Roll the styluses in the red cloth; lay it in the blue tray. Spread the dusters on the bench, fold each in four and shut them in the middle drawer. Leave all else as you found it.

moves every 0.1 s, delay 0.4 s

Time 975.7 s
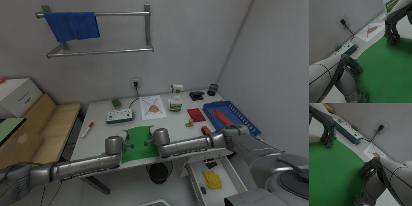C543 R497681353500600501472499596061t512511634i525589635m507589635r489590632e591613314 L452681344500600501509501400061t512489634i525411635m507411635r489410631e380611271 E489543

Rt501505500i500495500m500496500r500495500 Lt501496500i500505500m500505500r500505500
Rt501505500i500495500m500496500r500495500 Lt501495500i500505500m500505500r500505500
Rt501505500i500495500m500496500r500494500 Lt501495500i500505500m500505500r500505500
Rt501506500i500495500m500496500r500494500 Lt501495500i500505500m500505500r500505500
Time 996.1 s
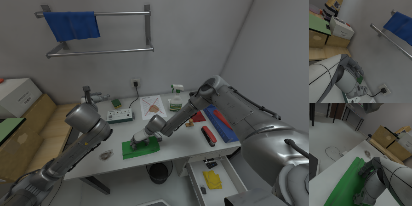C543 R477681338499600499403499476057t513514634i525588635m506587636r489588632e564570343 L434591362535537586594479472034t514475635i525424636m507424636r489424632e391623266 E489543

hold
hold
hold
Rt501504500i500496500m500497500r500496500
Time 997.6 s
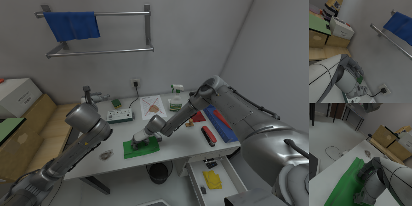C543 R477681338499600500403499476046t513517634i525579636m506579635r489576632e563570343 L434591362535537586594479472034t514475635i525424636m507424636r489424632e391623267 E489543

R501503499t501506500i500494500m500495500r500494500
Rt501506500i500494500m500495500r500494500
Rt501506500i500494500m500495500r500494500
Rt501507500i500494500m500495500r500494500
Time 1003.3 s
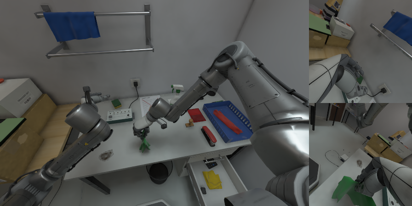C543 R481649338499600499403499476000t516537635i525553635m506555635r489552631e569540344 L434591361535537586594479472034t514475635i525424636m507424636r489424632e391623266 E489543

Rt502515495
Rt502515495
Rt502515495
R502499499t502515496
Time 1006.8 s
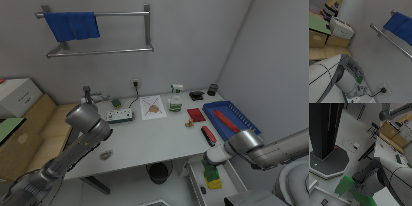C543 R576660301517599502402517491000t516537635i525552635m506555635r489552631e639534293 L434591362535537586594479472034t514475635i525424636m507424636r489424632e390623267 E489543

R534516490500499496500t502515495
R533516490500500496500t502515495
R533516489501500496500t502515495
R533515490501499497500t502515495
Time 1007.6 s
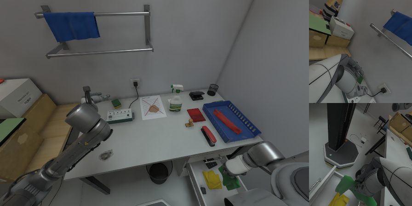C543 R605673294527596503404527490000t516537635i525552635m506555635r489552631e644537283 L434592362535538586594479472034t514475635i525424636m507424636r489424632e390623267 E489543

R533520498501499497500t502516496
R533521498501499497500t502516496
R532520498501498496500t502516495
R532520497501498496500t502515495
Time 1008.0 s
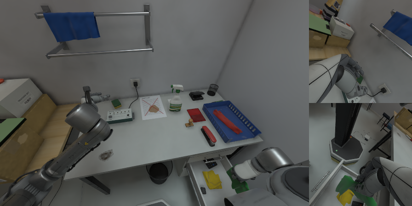C543 R619681292531595504406531488000t516537635i525552635m506555635r489552631e646541280 L433591362535538586594479472034t514475635i525424636m507424636r489424632e390623267 E489543

R532520498501499496500t502515495
R532520498501499496500t502515495
R532520498500499496500t502515495
R532520497500499496500t502515495
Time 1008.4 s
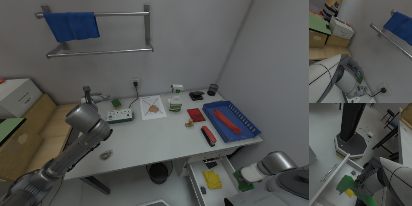C543 R632690291535594505407535487000t516538635i525553635m506555635r489552631e647548279 L433591362535538586594479472034t514475635i525424636m507424636r489424632e390623267 E489543

R532519497501499496500t502516495
R522513498t502516495
Rt502516495
Rt502516495
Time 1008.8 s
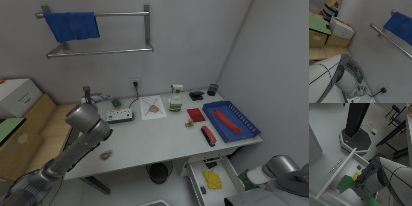C543 R646698291539592506409540485000t516537635i525552635m506555635r489552631e647556279 L433591362535538586594479472034t514475635i525424636m507424636r489424632e390623267 E489543

R499498499t502516495
Rt502516495
Rt502516495
Rt502516495
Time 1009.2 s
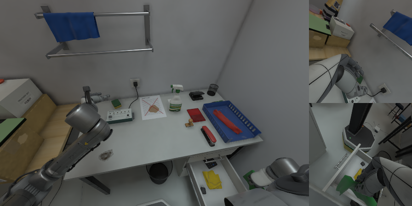C543 R654703290541591507410542485000t516537635i525552635m506555635r489552631e646562278 L433591362535538586594479472034t514475635i525424636m507424636r489424632e389623267 E489543

R499500499t502516495 L499500499
R499503499t502516495e498505504 L499504499e500504501
R499509499t502516495e499510504 L499510498e500510501
R499515499t502516495e499517503 L499516498e501517502
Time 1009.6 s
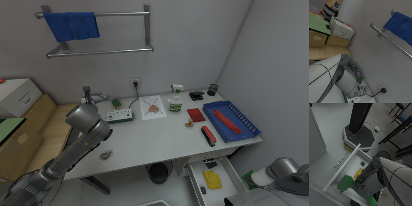C543 R654703290542591507411542485000t516537635i525552635m506555635r489552631e646562278 L433591362535538586594479472034t514475635i525424636m507424636r489424632e390623267 E489543

R500521499t502516495e499523501 L499521499e501522501
R500525499t502516495e499527501 L499525499e501525499
R500527499t502516495e499529501 L499527499e501525498
R499525500t502516495e499527501 L499526499e501524498
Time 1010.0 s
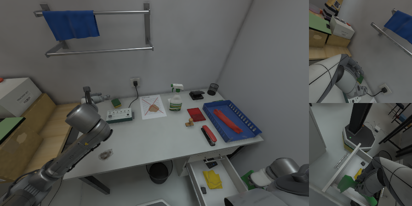C543 R654703290542591507411542485000t516537635i525552635m506555635r489552631e646561279 L433592362534538586594479472034t514475635i525424636m507424636r489424632e390622267 E489543

R499523500t502516495e499525501 L499523499e501523499
R499520499t502516495e499522501 L499520498e501521501
R499520499t502516495e500522501 L500520498e500521502
R499520499t502516495e500522501 L500521499e500522502
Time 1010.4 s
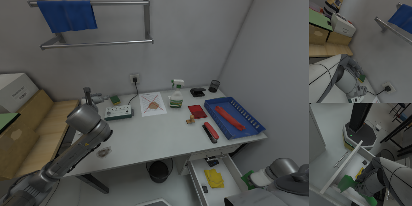C543 R654705290542591507411542485000t516537635i525552635m506555635r489552631e646562279 L433593362534538586594479472034t514475635i525424636m507424636r489424632e390622266 E489543

R499521499t502516495e499523501 L499522499e501523501
R500521499t502516495e499523501 L499522499e501522501
R500521499t502516495e499523501 L499521499e500522501
R499521499t502516495e499523501 L499521499e500522501
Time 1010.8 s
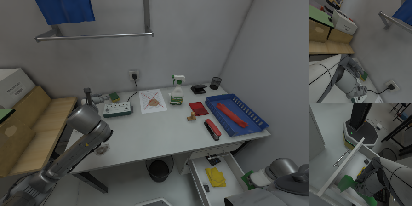C543 R654705290542591507411542485000t516537635i525552635m506555635r489552631e646562279 L433593362535538586594479472034t514475635i525424636m507424636r489424632e390622266 E489543

R499521500t502516495e499523501 L499521499e501522501
R499520500t502516495e500522501 L499521499e501521501
R499519499t502516495e500521501 L499520499e500521502
R499519499t502516495e500521501 L499520498e500521503
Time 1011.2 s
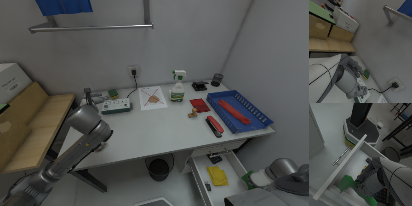C543 R654705290542591507411542485000t516537635i525552635m506555635r489552631e646562279 L433593362535537586594479472034t514475635i525424636m507424636r489424632e390622266 E489543

R500516499t502516495e500518501 L500516498e500520505
R500511499t502516495e500514501 L500511499e501515505
R500505499t502516495 L499505499e501507503
R500501499t502516495 Le500502500
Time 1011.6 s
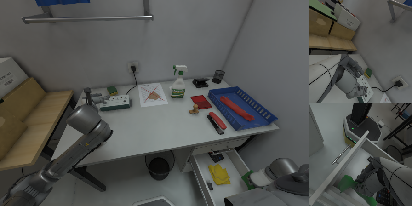C543 R654704290542591507411542485000t516537635i525552635m506555635r489552631e646562279 L433593362535538586594479472034t514475635i525424636m507424636r489424632e390622266 E489543

Rt502516495
Rt502516495
Rt502516495
Rt502516495
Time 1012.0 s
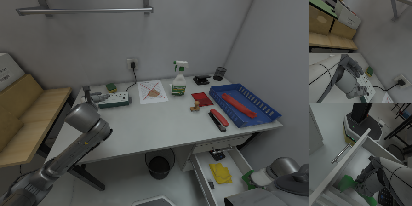C543 R654703290542591507411542485000t516537635i525552635m506555635r489552631e646561279 L433591362535538586594479472034t514475635i525424636m507424636r489424632e390622267 E489543

Rt502516495
Rt502516495
Rt502516495
Rt502516495
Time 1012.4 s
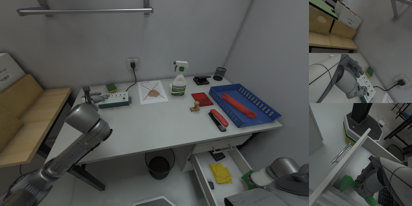C543 R654703290542591507411542485000t516537635i525552635m506555635r489552631e646561279 L433591362535538586594479472034t514475635i525424636m507424636r489424632e390622267 E489543

R500501499t502516495
R501506498500499499500t502516495
R501510497500499498500t502516495
R501512497501499497500t502516495
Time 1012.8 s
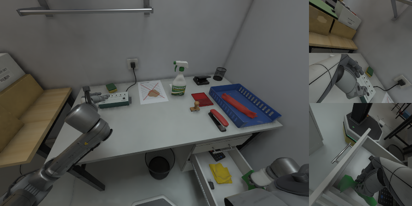C543 R654703290542591507411542485000t516537635i525552635m506555635r489552631e646562279 L433591362535538586594479472034t514475635i525424636m507424636r489424632e390622267 E489543

R501513497501499497500t502516495
R502513496501499497500t502516495
R501512497t502516495
R498512497500499498500t502516495
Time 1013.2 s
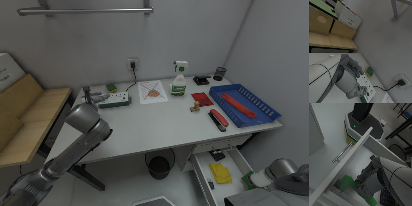C543 R654706290543590507411544484000t516537635i525552635m506555635r489552631e646564279 L433591362535538586594479472034t514475635i525424636m507424636r489424632e390622267 E489543

R497512498t502516495
R495512497501500498500t502516495
R496511497501500498500t502516495
R495511497501500498500t502516495
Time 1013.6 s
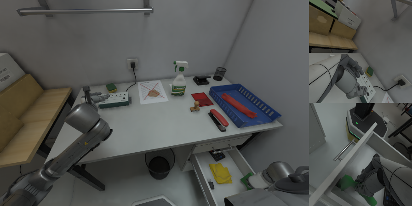C543 R655712289546588509413547484000t516537635i525552635m506555635r489552631e646569277 L433591362535538586594479472034t514475635i525424636m507424636r489424632e390622267 E489543

R494511498t502516495
R490508498500500499500t502516495
R487505497500500499500t502516495
R484504497t502516495
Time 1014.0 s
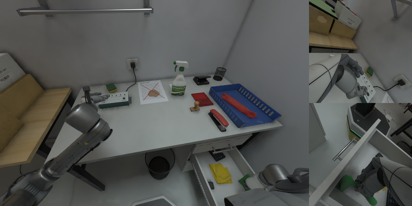C543 R654717288548587509414549483000t516537635i525552635m506555635r489552631e645575276 L433591362535538586594479472034t514475635i525424636m507424636r489424632e390622267 E489543

R485504496501500499500t502516495
R484504497t502516495
R484504496500500499500t502516495
R484504497t502516495
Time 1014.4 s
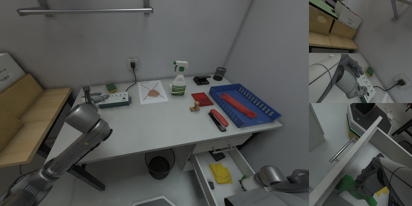C543 R650720287549587509415550484000t516537635i525552635m506555635r489552631e645578274 L433591362535538586594479472034t514475635i525424636m507424636r489424632e390622267 E489543

R485505496500500499500t502516495
R486506497t502516495
R486506497t502516495
R487506497t502516495
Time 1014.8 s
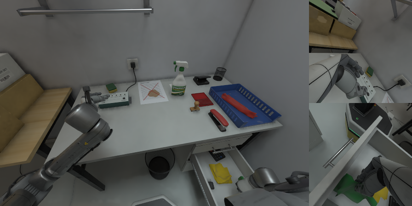C543 R643722286550586509416551484000t516537635i525552635m506555635r489552631e645581272 L433591362535538586594479472034t514475635i525424636m507424636r489424632e390622267 E489543

R487507496501500499500t502516495
R487507497t502516495
R487506498t502516495
R486506497t502516495
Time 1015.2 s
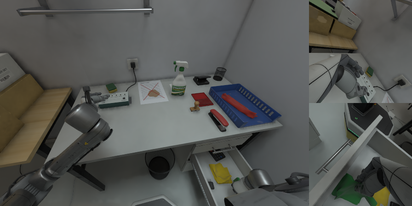C543 R638725285551586509416552484000t516537635i525552635m506555635r489552631e644584270 L433591362535538586594479472034t514475635i525424636m507424636r489424632e390622267 E489543

R487507497t502516495
R488507497500500499500t502516495
R488507497t502516495
R488507497t502516495
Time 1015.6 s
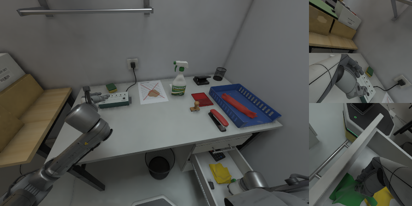C543 R633728284552585510416553484000t516537635i525552635m506555635r489552631e643588268 L433591362535538586594479472034t514475635i525424636m507424636r489424632e390622267 E489543

R489507498t502516495
R488507498t502516495
R488507497t502516495
R487507496t502516495
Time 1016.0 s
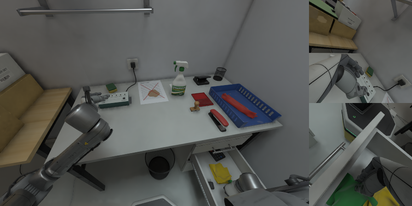C543 R628731283552585510417553484000t516537635i525552635m506555635r489552631e642592267 L433591362535538586594479472034t514475635i525424636m507424636r489424632e390622267 E489543

R487506497t502516495
R487505497t502516495
R488505498t502516495
Rt502516495
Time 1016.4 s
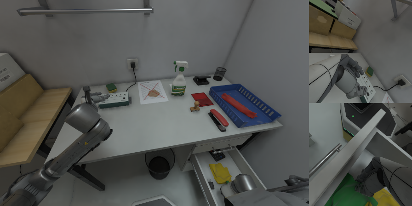C543 R623735282552585510417553484000t516537635i525552635m506555635r489552631e640596267 L433591362535538586594479472034t514475635i525424636m507424636r489424632e390622267 E489543

R497500500t502516495
Rt502516495
Rt502516495
R500499499t502516495
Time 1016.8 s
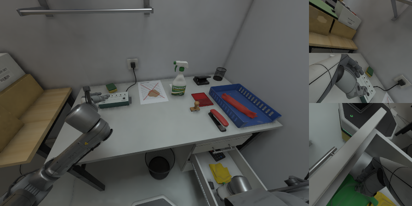C543 R618737281552585510417553484000t516537635i525552635m506555635r489552631e638600266 L433591362535538586594479472034t514475635i525424636m507424636r489424632e390622267 E489543

Rt502516495
Rt502516495
Rt502516495
Rt502516495
Rt502516495
Rt502516495
Rt502516495
Rt502516495
Rt502516495
Rt502516495
Rt502516495
Rt502515495
Rt501508497i500500499m500502499r500506501
Rt499496499i501513502m500511500r500515501
Rt498488499i501521501m500516500r500524501
Rt498486500i501525500m500519501r500518500
Ri499516499m500513500r500511499
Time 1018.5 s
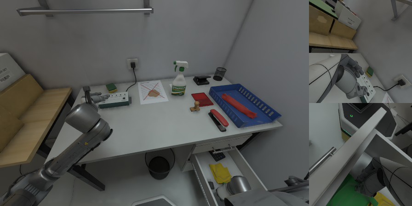C543 R618737281552585510417553484000t516537635i525552635m506555635r489552631e638600266 L433591362535538586594479472034t514475635i525424636m507424636r489424632e390622267 E489543

Ri499508499r500505499
Rt500499500
hold
hold
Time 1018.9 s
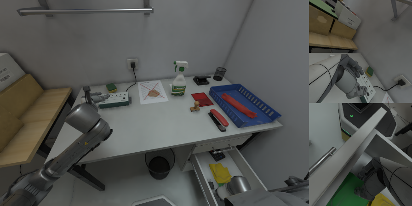C543 R618737281552585510417553484026t515528634i526570637m506571635r489573632e638600266 L433591362535538586594479472034t514475635i525424636m507424636r489424632e390622267 E489543

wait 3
R499498500
hold
R499498499
R498499499500500501500
R498499499
